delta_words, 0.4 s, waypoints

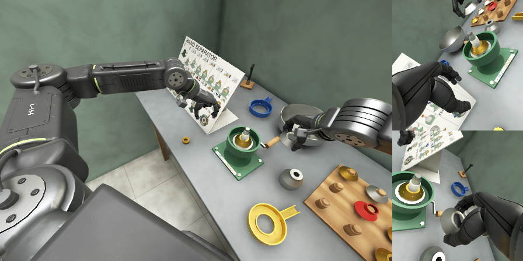R 286 385 284, 0 100 -1, 10 1 99, 55, tips 12 5 104, 20 73 105, 5 73 105, -8 35 50, -18 34 45. L 35 415 412, 0 100 0, -98 0 -21, 46, tips 12 -10 105, 20 -68 105, 5 -69 105, -8 -34 55, -18 -33 50. Base. Head 28 50. Camera 1338, 0 77 64, 100 0 0

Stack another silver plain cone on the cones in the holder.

R left 109 up 15 away 49 tipaway 0 close 15t500507500i500495500m500497500r500500500l500500500 L left 1t500500500i500500500l500500500 B500500500
